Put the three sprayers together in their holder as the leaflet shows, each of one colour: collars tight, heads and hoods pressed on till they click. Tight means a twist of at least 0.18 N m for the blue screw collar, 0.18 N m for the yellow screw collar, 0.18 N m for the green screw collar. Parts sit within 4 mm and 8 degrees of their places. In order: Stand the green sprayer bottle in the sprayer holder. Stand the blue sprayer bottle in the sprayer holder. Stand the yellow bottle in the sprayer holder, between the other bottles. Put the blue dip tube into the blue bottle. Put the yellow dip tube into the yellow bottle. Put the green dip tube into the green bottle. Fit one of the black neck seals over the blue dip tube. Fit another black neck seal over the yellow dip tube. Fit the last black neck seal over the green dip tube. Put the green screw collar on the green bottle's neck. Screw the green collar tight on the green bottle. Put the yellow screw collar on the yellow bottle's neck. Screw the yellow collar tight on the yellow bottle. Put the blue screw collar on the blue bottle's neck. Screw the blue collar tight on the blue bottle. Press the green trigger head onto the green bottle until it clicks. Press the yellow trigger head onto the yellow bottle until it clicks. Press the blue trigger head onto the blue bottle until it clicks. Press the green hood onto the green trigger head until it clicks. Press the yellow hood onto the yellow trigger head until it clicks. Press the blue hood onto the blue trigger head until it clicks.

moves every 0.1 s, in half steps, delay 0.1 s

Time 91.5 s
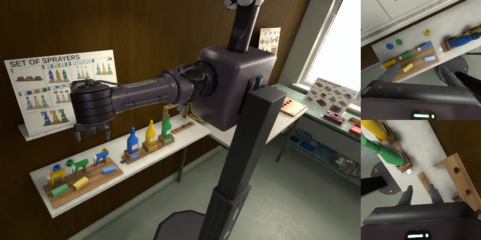C532 R525685564481598493470501595043e602577568 L423662446493597525596500526110e458568365

R546578550501506501500
R539580543501506501500
R530580533
R518562519500502500500
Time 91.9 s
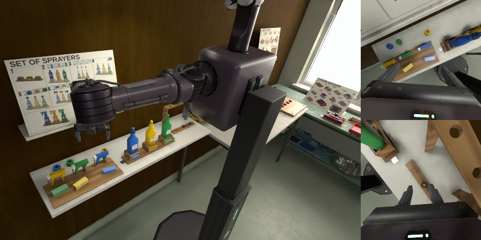C532 R535704575480598494474501597043e601584566 L423662446493597525596500526110e458568365

R507540507
R504518501
hold
hold
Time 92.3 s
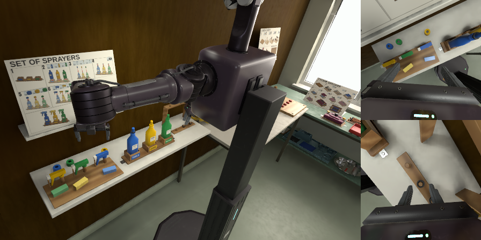C532 R536710576480598494474501597043e600587566 L423662446493597525596500526110e458568365

hold
hold
hold
hold
R499498499
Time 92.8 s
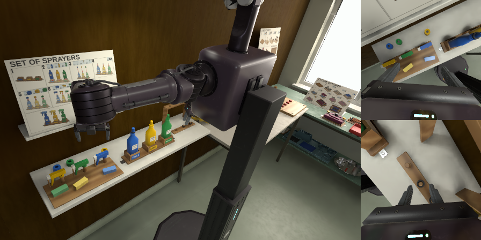C532 R536710576480598494474501597043e600587566 L423662446493597525596500526110e458568365

hold
R501500499
hold
hold
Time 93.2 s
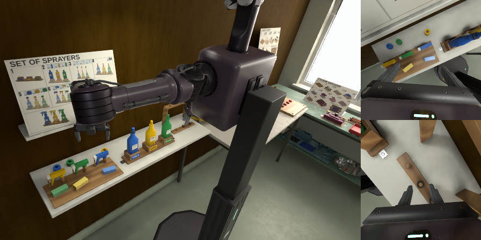C532 R535710576480598494474501597043e599587566 L423662446493597525596500526110e458568365

R501506499
R500516497501500501500
R498526496
R497530497
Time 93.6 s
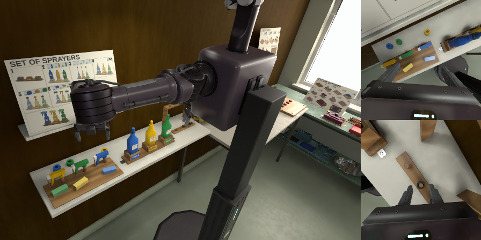C532 R535714576480598495474500597043e598589565 L423662446493597525596500526110e458568365

R499526499
R500518500
hold
hold
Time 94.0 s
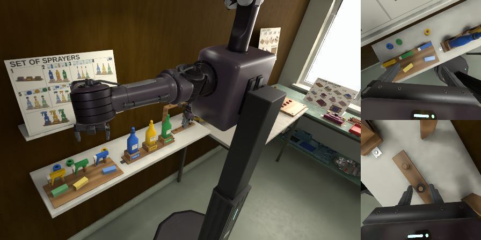C532 R534718576480598494474500597043e595592564 L423662446493597525596500526110e458568365

R503498500500502500476
hold
hold
hold
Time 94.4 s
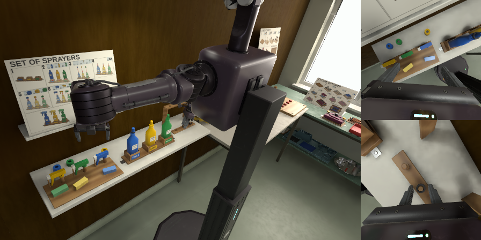C532 R535718576480598495475500597025e596592564 L423662446493597525596500526110e458568365

hold
hold
R501496499500500500493
R503484500
R499466499501500501504e503474508
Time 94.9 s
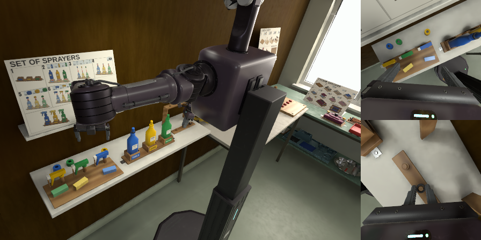C532 R535716576480598495475500597024e596592565 L423662446493597525596500526110e458568365

R483440492e503464511
R461422483
R443420473
R429426462
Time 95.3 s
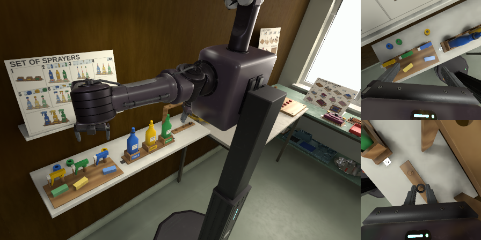C532 R527702573479598495475499597024e597584567 L423662446493597525596500526110e458568365

R423434454
R424438450
R425440443e442484499
R428444437e436482496
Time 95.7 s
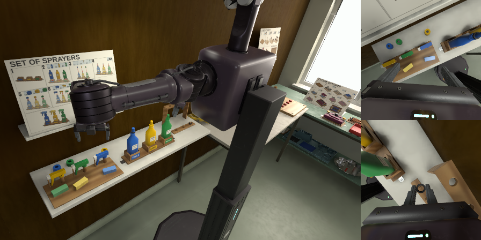C532 R509688562480598495475500597024e587580567 L423662446493597525596500526110e458568365

R432448432
R433450428
R437450424
R441454419e433486482
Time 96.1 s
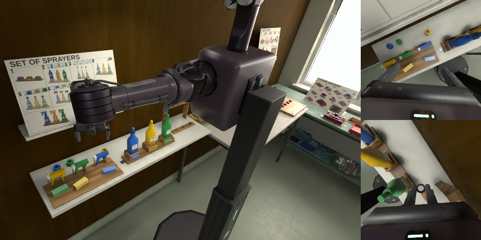C532 R494677546480598495475499597024e575578565 L423662446493597525596500526110e458568365

R445456415
R449458410
R454462407
R459468406
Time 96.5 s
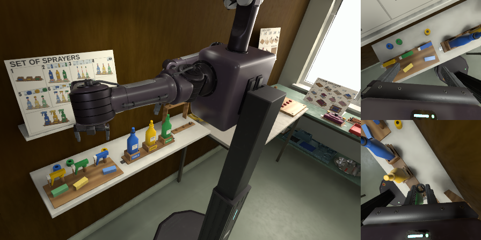C532 R482668527480598495475499597024e560576559 L423662446493597525596500526110e458568365

R466478404
R473490411e440502459
R483502439e460504469
R496512469e481510483
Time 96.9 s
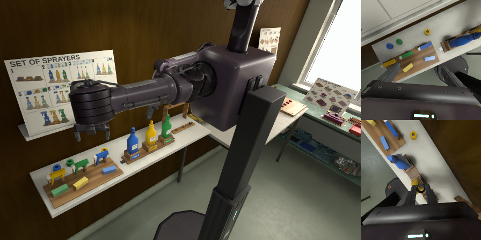C532 R476666508480598496475499597024e549576552 L423662445493596525596500526110e458568365

R502510489e490508491
R504506496e496506496
Re497502497
R503500497
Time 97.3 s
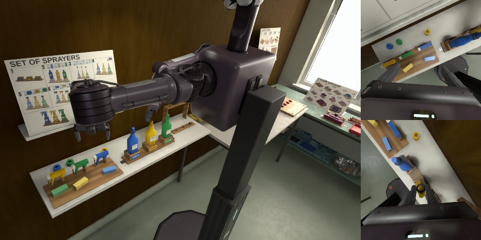C532 R476668507480598495475500597024e548578551 L423662446493597525596500526110e458568365

hold
hold
hold
hold
hold
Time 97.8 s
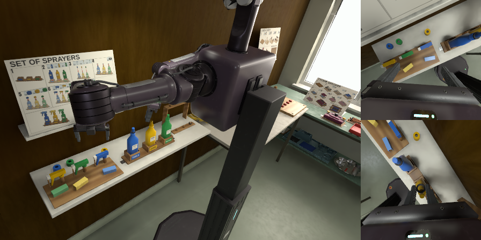C532 R475668506480598495475499597024e548578551 L423662446493596525596500526110e458568365

hold
hold
R504498501
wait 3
R511500502495500514500
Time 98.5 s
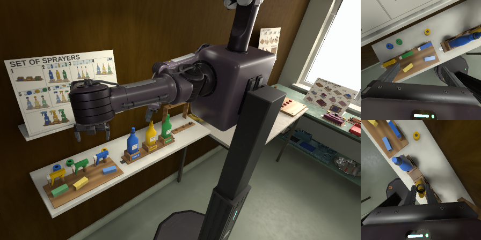C532 R475668506478597495475500597024e548578551 L423662446493597525596500526110e458568365

R520500505491500527500
R529500507490500534500
R531500507489500536500
R527502506489500536500
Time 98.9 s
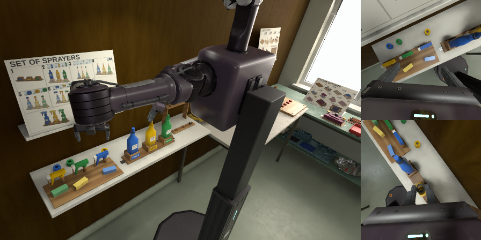C532 R480668508458590489475501597024e566582561 L423662446493597525596500526110e458568365

R520502505492500533500e580518524
R511506502495500520500
R503506500
R501506499
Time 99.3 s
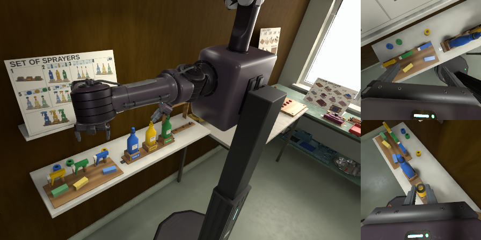C532 R482669509444582485475501597024e577585564 L423662446493596525596500526110e458568365

R501504499
R499502499
R494500497501500499500
R494502497503500484500
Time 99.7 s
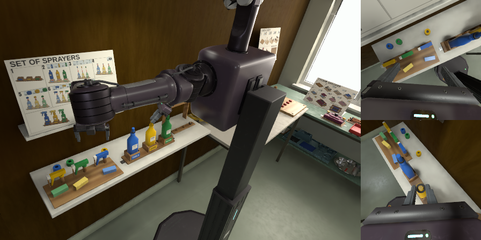C532 R482670508445582485475500597024e575586564 L423662446493597525596500526110e458568365

R499504499507500471500
R503506500508500464500
R504508501511500461500
R507510501511500461500
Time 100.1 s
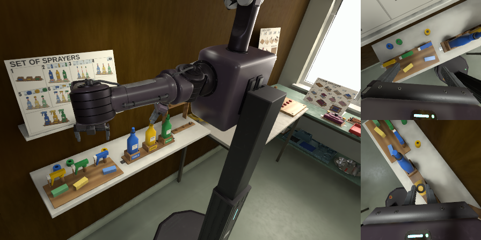C532 R481672508467594491475501597024e560583558 L423662446493597525596500526110e458568365

R510510501510500466500
R510504501506500478500
hold
hold
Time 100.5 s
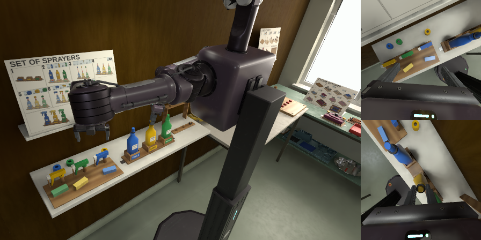C532 R482673508483598495475501597024e551581553 L423662446493597525596500526110e458568365

hold
hold
R501500499
R501502499
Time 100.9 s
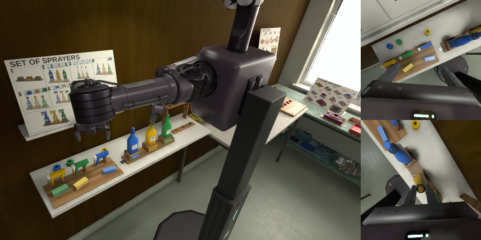C532 R482673508483598495475501597024e551581553 L423662446493597525596500526110e458568365

R503508500e496500496
R504512501e497502497
R504510501e496504496
R503506500500500500516
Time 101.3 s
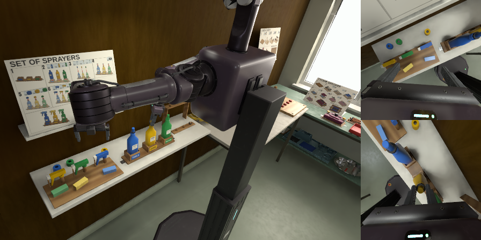C532 R482676508483598495475500597024e551582552 L423662446493597525596500526110e458568365

R503502500
hold
hold
hold
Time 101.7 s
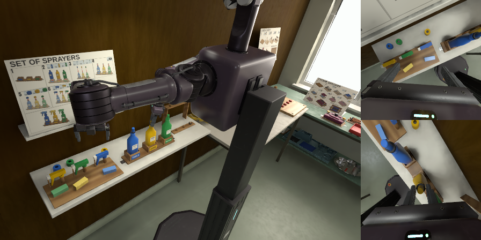C532 R482676508483598495475501597040e551582552 L423662446493596525596500526110e458568365

hold
R503496500
R503484500
R504468501
R516444515
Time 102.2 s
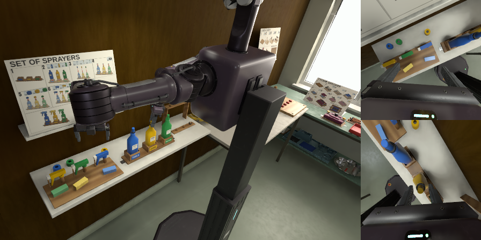C532 R482673509483598495475501597040e551580553 L423662446493597525596500526110e458568365

R528428531
R546436553
R560454568499500501503e574468543
R566474579e583474540
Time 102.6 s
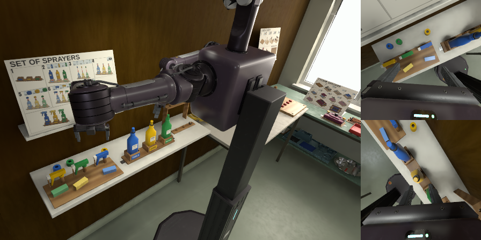C532 R489661517483598495475500597040e564573561 L423662446493596525596500526110e458568365

R569490582
R570506580
R568514580500498500503
R567524577
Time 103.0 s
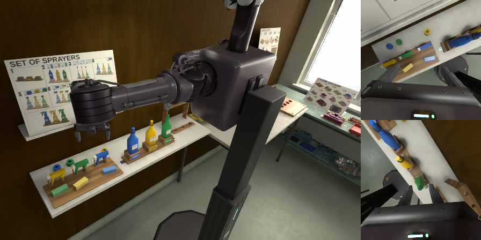C532 R504660535482598495475501597043e584571568 L423662446493597525596500526110e458568365

R566530576e580502508
R566538576e571504502
R564542575e561506498
R563548573501500501500e555508496
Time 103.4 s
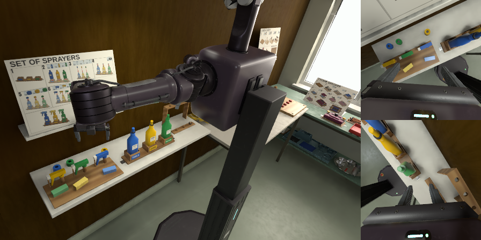C532 R517667552482598494474501597043e600572568 L423662446493596525596500526110e458568365

R560552571
R560556568
R558560567499500501500
R555564564
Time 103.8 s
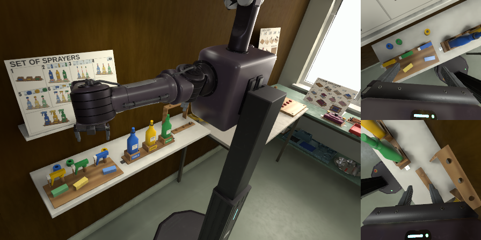C532 R530679568481598494474501597043e609576567 L423662446493597525596500526110e458568365

R552568561
R551570560
R548572554e489522498
R543576547e476528500
